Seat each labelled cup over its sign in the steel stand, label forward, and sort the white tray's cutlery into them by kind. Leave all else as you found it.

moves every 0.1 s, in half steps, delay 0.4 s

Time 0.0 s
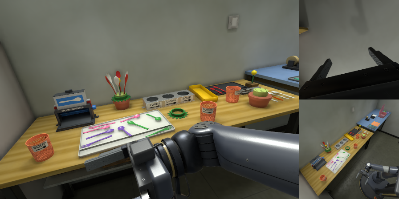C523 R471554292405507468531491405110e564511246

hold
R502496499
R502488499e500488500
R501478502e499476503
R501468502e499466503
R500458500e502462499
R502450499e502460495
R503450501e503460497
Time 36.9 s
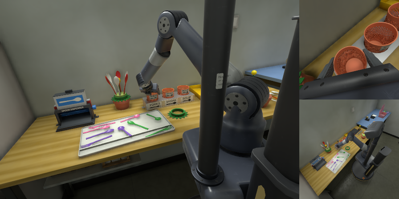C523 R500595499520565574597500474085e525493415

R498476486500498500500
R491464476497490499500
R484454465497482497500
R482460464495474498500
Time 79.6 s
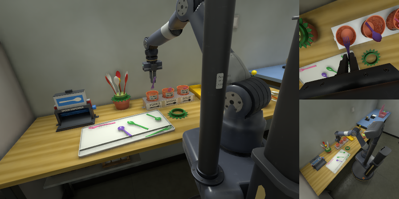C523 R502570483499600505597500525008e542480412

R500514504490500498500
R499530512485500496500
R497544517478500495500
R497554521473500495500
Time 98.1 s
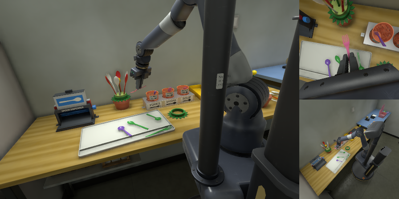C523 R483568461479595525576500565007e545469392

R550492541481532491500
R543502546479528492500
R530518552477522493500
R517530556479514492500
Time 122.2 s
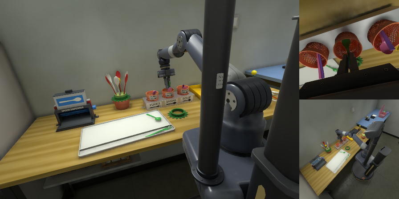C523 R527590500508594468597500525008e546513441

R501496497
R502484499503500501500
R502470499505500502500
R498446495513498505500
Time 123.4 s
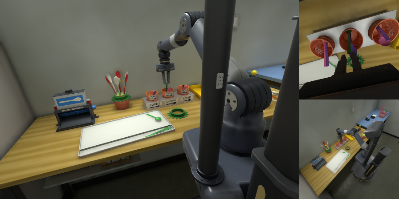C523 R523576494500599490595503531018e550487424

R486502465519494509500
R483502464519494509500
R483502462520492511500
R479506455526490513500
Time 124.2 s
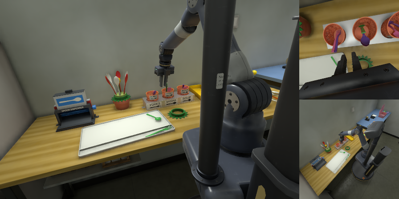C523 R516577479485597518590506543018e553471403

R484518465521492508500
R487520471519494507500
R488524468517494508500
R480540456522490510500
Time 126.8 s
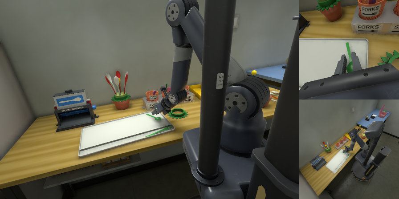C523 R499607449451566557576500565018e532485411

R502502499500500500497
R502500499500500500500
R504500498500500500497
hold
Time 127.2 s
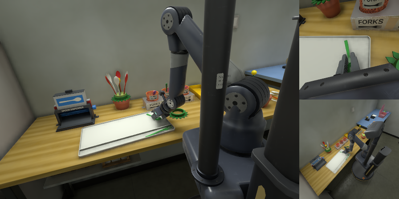C523 R498613451451566557576500565012e528490414

hold
hold
hold
R502490499499500498500
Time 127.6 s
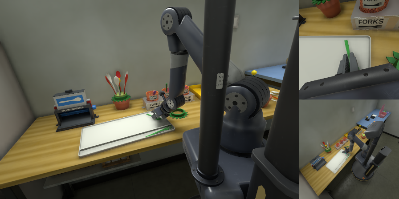C523 R498613450451566557576500565007e528490414

R504474498497500497500
R506446499494500496500
R510424502492502493500
R522412510491504489500
R539408517489506485500
R556412527488508483500
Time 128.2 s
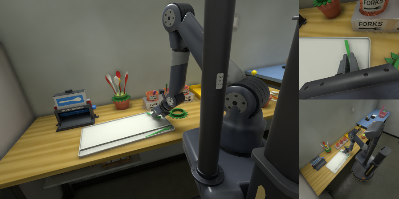C523 R498607450452568556576500565007e533483410

R567420536489510481500
R576432540489510481500
R581440542485510482500
R587446546484512485500
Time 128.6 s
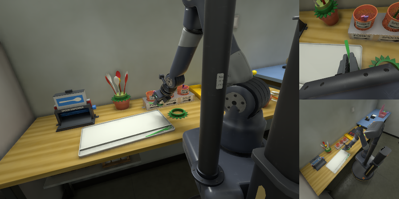C523 R506588454462576552579497562007e550468393

R590452549484512485500
R593460550483510486500
R591464551481510487500
R588468552479508488500
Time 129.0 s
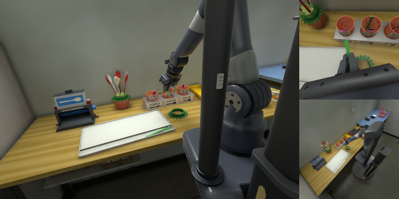C523 R522574463476585546582493556007e561463384

R585472556477508488500
R581476562474506492500
R574482570471504494500
R558496575468502493500
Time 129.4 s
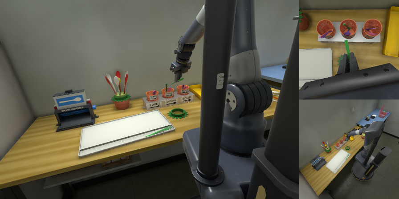C523 R542566474487593535585492552007e566463386

R539510577470500492500
R515524577475500489500
R497530565482500490500
R488526545488500492500
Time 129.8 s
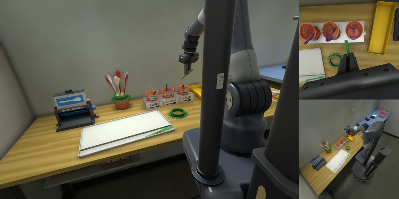C523 R557562489493599514587499550007e568469404

R489516525493500494500
R492508510
hold
hold
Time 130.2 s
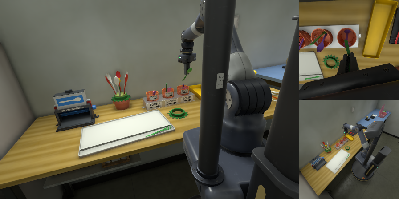C523 R558567502499600499587501550007e566481421

hold
hold
hold
R503498497
hold
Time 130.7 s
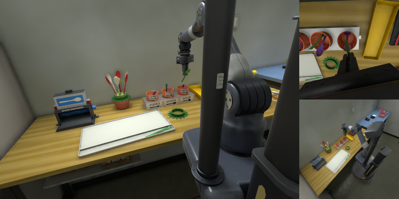C523 R557569505501600497587500550007e565486426

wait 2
R497506499497500499500
R496516502494500496500
R493536510485500491500
R491548515479500488500
R490560516476500487500
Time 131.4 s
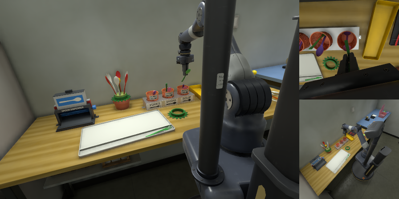C523 R557569505502600497587500550007e565486426

R490562516476500487500
R492552512482500489500
R493542508485500491500
R494534505490500493500
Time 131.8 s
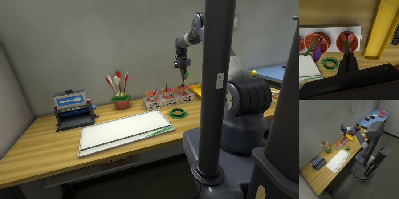C523 R555579508510598483587500550007e561499437

R498534505494500496500
R500528504495500498500
R499522503497500497510
R500514500
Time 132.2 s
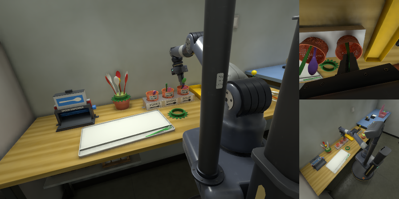C523 R553590510517594471587500550007e557516446

hold
hold
R500496500
R498486501502500504500
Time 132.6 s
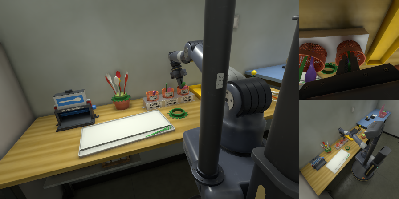C523 R553595511519593468587500550017e556523448

R499470503504500505500
R496442506511498506500
R490420507515496509500
R478406505518488511500
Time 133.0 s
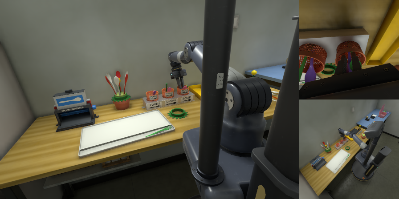C523 R552594512518593469587500550017e556523448

R468404506522480514497
R459414501522476514500
R457428498520472515500
R455444492516468517500
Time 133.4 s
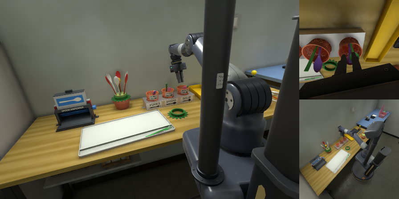C523 R551581513514596477586500552017e557514445

R458456484516468515500
R461472472514470516500
R461484458515468518500
R465498448513468518500
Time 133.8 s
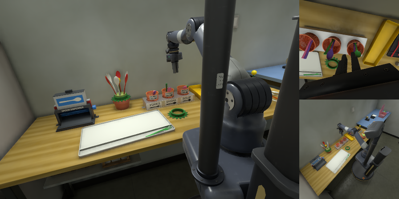C523 R540563513504600496571500570014e556496433

R467510438511470519500
R471522427511470519500
R472530418509468520500
R475538410507468521500
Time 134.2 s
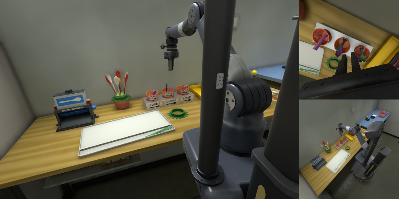C523 R531560505491599506553500585014e557483421

R477546405506470519500
R478550403505470520500
R478550403503468521500
R479550400503468521500
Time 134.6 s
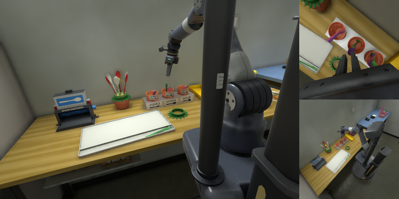C523 R525566488474596508531500595014e559473409

R478550403501470522500
R478550403498470521500
R479552400498468521500
R480550397498468521500
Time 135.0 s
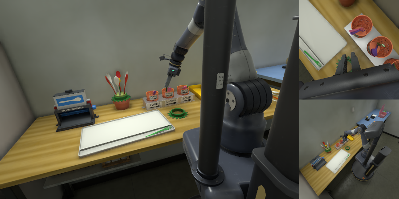C523 R519577467458591504508500600014e561469402

R480550399497468521500
R480550399496468520500
R479548402496470520500
R483542409495472518500
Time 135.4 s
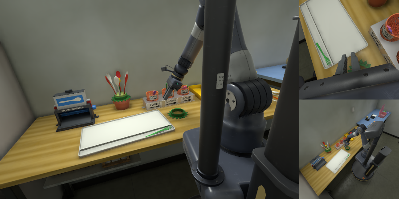C523 R514589445445583492485500599014e560470404

R486538421494476516500
R490528441494482511500
R494520459497486508500
R499508478
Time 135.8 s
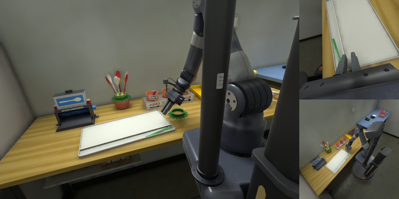C523 R510599424437574476464500593014e555476412

R500502491498498501500
hold
hold
hold
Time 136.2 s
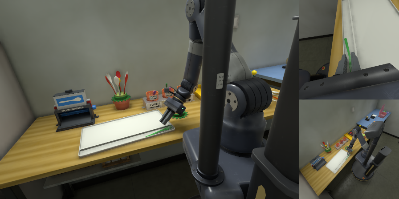C523 R508604415435569467455500589014e552480417

hold
R501500502
hold
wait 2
R497508497
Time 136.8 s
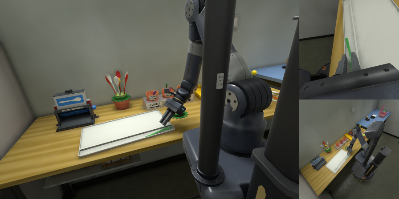C523 R508604414435569467455500589014e552481417

R490518493
R487528491
R487534491
R492530493
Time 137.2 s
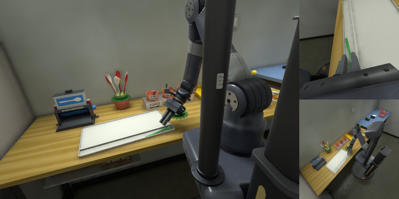C523 R508604415435569467455500589014e551481418

R498522496
R501512497
R502504499
hold
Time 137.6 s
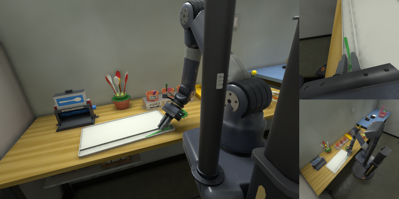C523 R505611413435569467455500589014e547487423

hold
R500502500502500499497
R500500500
R501500497500500500497
hold
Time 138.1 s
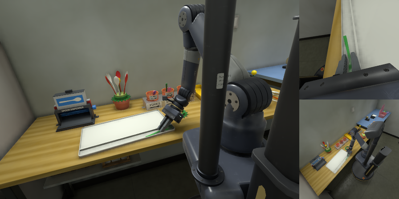C523 R505612413435568467455500589014e546488424

hold
R502498499
R502490499501500497500
R501476502503500497500
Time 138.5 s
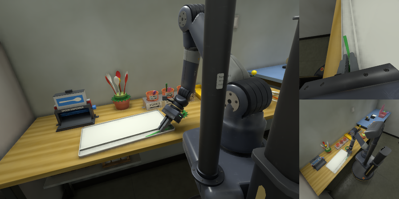C523 R505612413435568467455500589008e546488424

R501454506504506494500
R500438515505516491500
R501436526506524489500
R501442535504530489500
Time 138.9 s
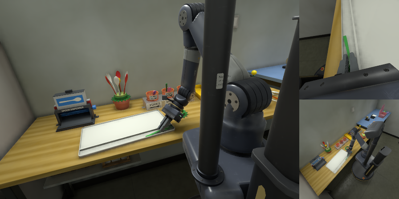C523 R505610413436570468455500589008e547485421

R500450539504534489500
R500456538501534488500
R500458538501536488500
R501462537501534488500
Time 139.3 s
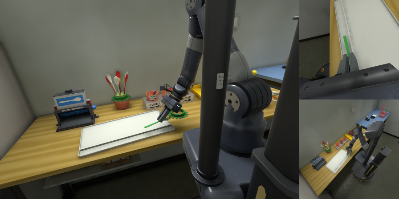C523 R505597419437576481470500595008e552473405

R502462539499534489500
R500464539499536489500
R501466537499536489500
R501466535498534490500
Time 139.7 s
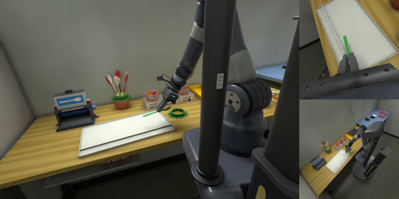C523 R505588427442581498496500600008e556466393

R501466535496534491500
R501466537496536491500
R503468536496536491500
R502470534496536491500
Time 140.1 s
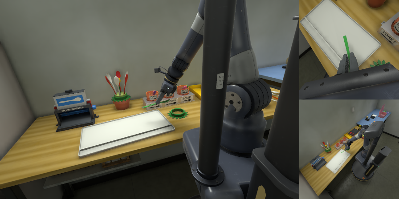C523 R505582434449586510519500598008e559464386

R503472536496536491500
R503472536494536492500
R503472536492536493500
R501474537491536491500
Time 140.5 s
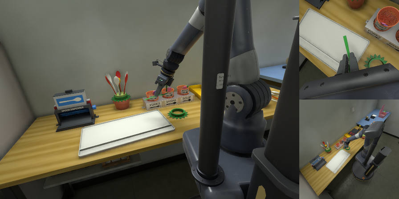C523 R505574443461590520547500588008e560462381

R502476539491534491500
R502476539490534492500
R501478541490534492500
R499482542488534492500
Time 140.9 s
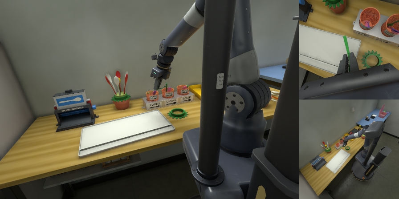C523 R505568452474593525569500573008e559462381

R498488545486532493500
R498492549486532493500
R496500554483530492500
R494506560481528493500
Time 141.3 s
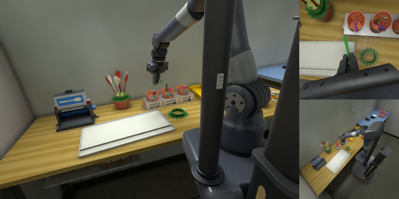C523 R505564461487597522585500553008e554465387

R491522563480522494500
R489532558480514494500
R492530541485506496500
R494520525493502499500
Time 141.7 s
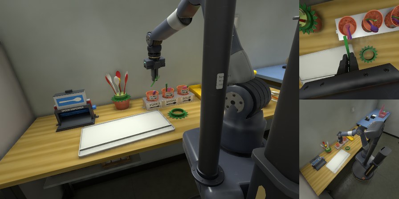C523 R504563473496599511595500532008e547471400

R498508510498500501500
hold
hold
R504498498500500500500
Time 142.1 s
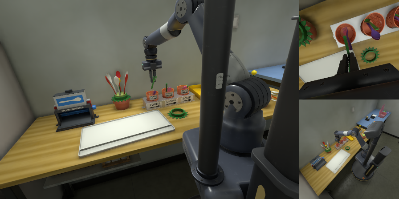C523 R502570483500600500597500525008e542482414

hold
R501502502497500499500
R500508504495500498500
R499520512488500497500
R497530521480500496500
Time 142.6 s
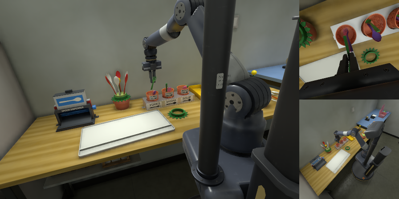C523 R502570483500600500597500525008e541482414

R495542528475500494500
R494546529475500494500
R495546527475500494500
R496540520480500496500
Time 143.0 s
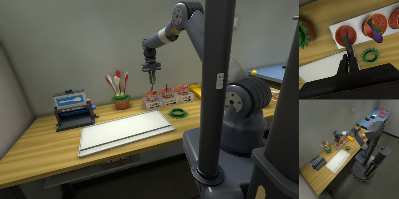C523 R501574486503599490597500525008e538490421

R498534514486500498500
R501530511490500498500
R501530508493500499500
R500526504
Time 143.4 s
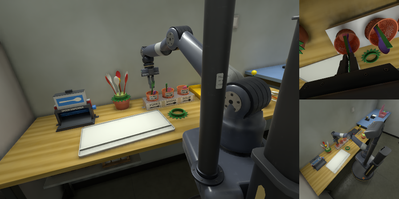C523 R499584492507596473597500525008e533510435

R501518502497500499509
hold
hold
R501496497
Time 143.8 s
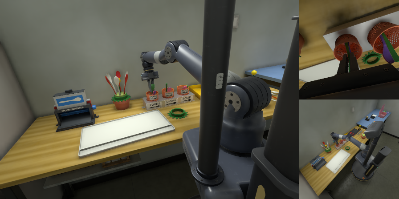C523 R499591494508594467597500525008e532522439

R500490500503500501500
R501480502505500502500
R501464502510500502500
R502446499518500505500
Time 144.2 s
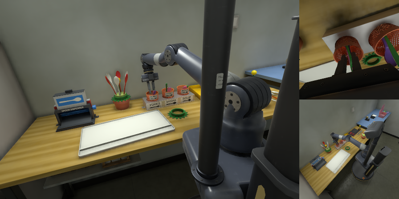C523 R499592494509594466597500525017e532524440

R502440495525500506500
R505446487532500507500
R506460480535500508540
R508468474535500510540
